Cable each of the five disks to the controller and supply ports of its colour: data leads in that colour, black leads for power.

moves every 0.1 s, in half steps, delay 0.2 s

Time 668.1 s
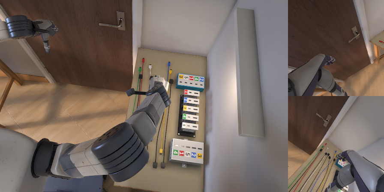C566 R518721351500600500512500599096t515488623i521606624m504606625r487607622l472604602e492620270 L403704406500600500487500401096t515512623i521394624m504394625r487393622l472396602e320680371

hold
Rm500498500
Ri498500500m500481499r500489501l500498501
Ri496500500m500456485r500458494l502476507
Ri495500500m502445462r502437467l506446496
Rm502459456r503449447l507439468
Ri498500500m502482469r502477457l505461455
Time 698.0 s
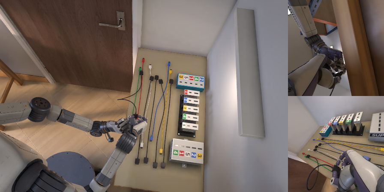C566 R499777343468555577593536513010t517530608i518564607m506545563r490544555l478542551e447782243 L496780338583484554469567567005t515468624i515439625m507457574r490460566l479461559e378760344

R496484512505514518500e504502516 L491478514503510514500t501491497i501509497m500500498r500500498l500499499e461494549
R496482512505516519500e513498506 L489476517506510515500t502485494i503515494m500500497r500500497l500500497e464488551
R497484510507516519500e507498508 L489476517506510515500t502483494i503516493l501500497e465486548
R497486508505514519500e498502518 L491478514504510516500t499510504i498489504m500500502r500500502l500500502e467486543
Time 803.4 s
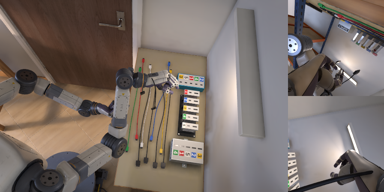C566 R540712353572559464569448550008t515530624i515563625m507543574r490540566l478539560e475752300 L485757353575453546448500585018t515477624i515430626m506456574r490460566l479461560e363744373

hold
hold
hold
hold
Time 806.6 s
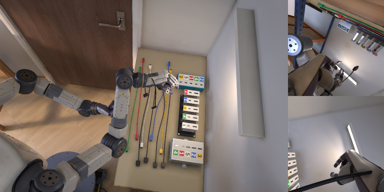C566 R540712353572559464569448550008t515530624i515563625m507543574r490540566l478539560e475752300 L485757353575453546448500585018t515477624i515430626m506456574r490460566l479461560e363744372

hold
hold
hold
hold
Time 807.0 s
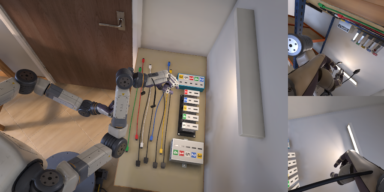C566 R540712353572559464569448550008t515530624i515563625m507543574r490540566l478539560e475752300 L485757353575453546448500585018t515477624i515430626m506456574r490460566l479461560e363744372

hold
hold
hold
hold
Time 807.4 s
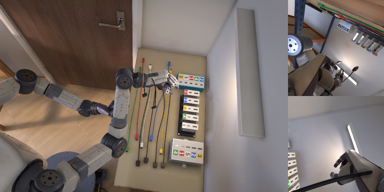C566 R540712353572559464569448550008t515530624i515563625m507543574r490540566l478539560e475752300 L485757353575453546448500585018t515477624i515430626m506456574r490460566l479461560e363744372

hold
hold
hold
hold
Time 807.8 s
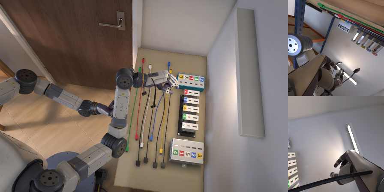C566 R540712353572559464569448550008t515530624i515563625m507543574r490540566l478539560e475752300 L485757353575453546448500585018t515477624i515430626m506456574r490460566l479461560e363744372

hold
hold
hold
hold
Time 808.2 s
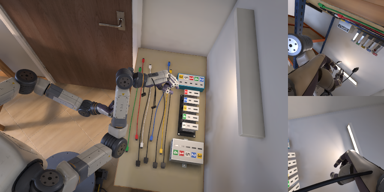C566 R540712353572559464569448550008t515530624i515563625m507543574r490540566l478539560e475752300 L485757353575453546448500585018t515477624i515430626m506456574r490460566l479461560e363744372

hold
hold
hold
hold
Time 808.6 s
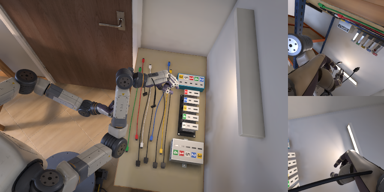C566 R540712353572559464569448550008t515530624i515563625m507543574r490540566l478539560e475752300 L485757353575453546448500585018t515477624i515430626m506456574r490460566l479461560e363744372

hold
hold
hold
hold
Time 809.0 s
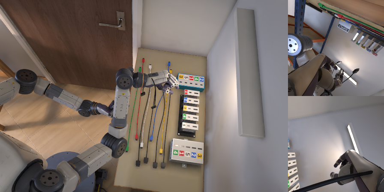C566 R540712353572559464569448550008t515530624i515563625m507543574r490540566l478539560e475752300 L485757353575453546448500585018t515477624i515430626m506456574r490460566l479461560e363744372

hold
hold
hold
hold
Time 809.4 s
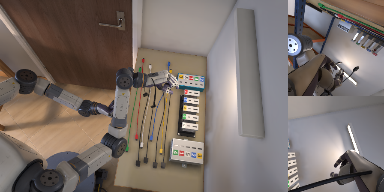C566 R540712353572559464569448550008t515530624i515563625m507543574r490540566l478539560e475752300 L485757353575453546448500585018t515477624i515430626m506456574r490460566l479461560e363744372

hold
hold
hold
hold
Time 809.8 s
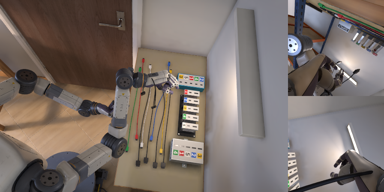C566 R540712353572559464569448550008t515530624i515563625m507543574r490540566l478539560e475752300 L485757353575453546448500585018t515477624i515430626m506456574r490460566l479461560e363744372

hold
hold
hold
hold
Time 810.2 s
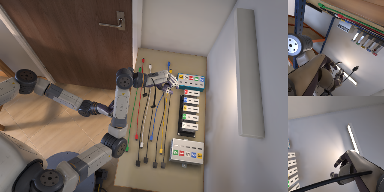C566 R540712353572559464569448550008t515530624i515563625m507543574r490540566l478539560e475752300 L485757353575453546448500585018t515477624i515430626m506456574r490460566l479461560e363744372

hold
hold
hold
hold
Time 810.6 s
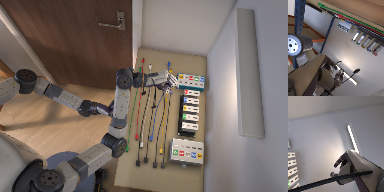C566 R540712353572559464569448550008t515530624i515563625m507543574r490540566l478539560e475752300 L485757353575453546448500585018t515477624i515430626m506456574r490460566l479461560e363744372

hold
hold
hold
hold
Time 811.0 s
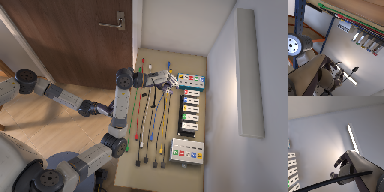C566 R540712353572559464569448550008t515530624i515563625m507543574r490540566l478539560e475752300 L485757353575453546448500585018t515477624i515430626m506456574r490460566l479461560e363744372

hold
hold
hold
hold
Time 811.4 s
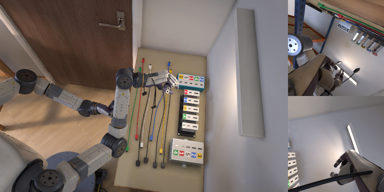C566 R540712353572559464569448550008t515530624i515563625m507543574r490540566l478539560e475752300 L485757353575453546448500585018t515477624i515430626m506456574r490460566l479461560e363744372

hold
hold
hold
hold
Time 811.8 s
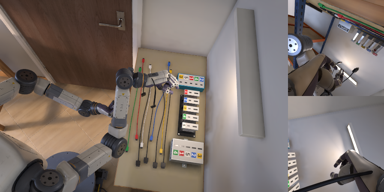C566 R540712353572559464569448550008t515530624i515563625m507543574r490540566l478539560e475752300 L485757353575453546448500585018t515477624i515430626m506456574r490460566l479461560e363744372

hold
hold
hold
hold
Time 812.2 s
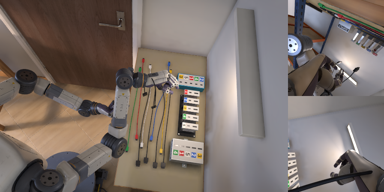C566 R540712353572559464569448550008t515530624i515563625m507543574r490540566l478539560e475752300 L485757353575453546448500585018t515477624i515430626m506456574r490460566l479461560e363744372

hold
hold
hold
hold
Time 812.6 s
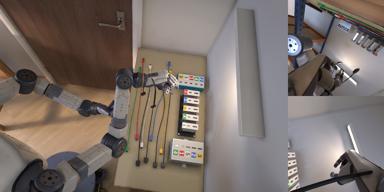C566 R540712353572559464569448550008t515530624i515563625m507543574r490540566l478539560e475752300 L485757353575453546448500585018t515477624i515430626m506456574r490460566l479461560e363744372

hold
hold
hold
hold
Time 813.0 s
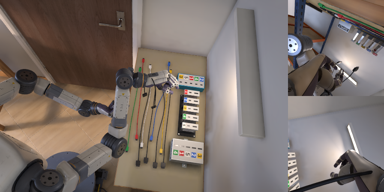C566 R540712353572559464569448550008t515530624i515563625m507543574r490540566l478539560e475752300 L485757353575453546448500585018t515477624i515430626m506456574r490460566l479461560e363744372

hold
hold
hold
hold
